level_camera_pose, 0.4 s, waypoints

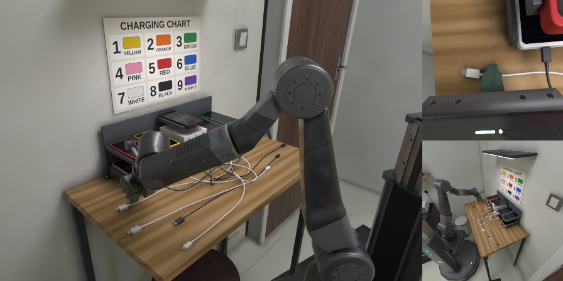R -213 518 735, -37 86 34, 67 -1 74, 0. Camera 1384, 1 41 91, 100 -2 0
R447629434463586534567499574000

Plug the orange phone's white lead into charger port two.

R448625432459587528555500583015
